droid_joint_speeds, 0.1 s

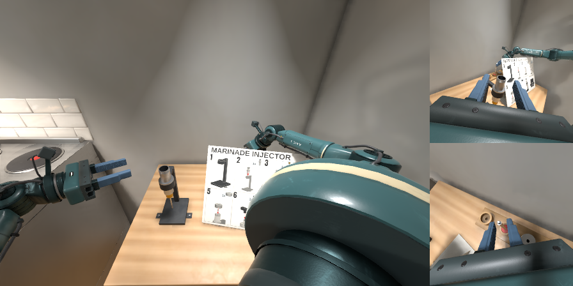R joints -41 71 37 82 -94 44 -14, 407 -663 896, 62 -10 -77, -17 -99 -1, 24. L joints 55 -1 -42 61 -68 67 -71, 507 -161 1058, -21 -97 -9, -98 21 0, 51. Torso joints 403. Base. Head -49 32. Camera 88 -68 1353, 56 -64 -52, -75 -66 0

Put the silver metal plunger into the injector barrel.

[-0.01, -0.02, 0.03, 0.02, -0.01, 0.01, 0.00, 1.00, 0.00, 0.00, 0.00, 0.00, 0.00, 0.00, 0.00, 0.54, 0.000, 0.000, 0.000, 0.00, 0.00, 0.00]
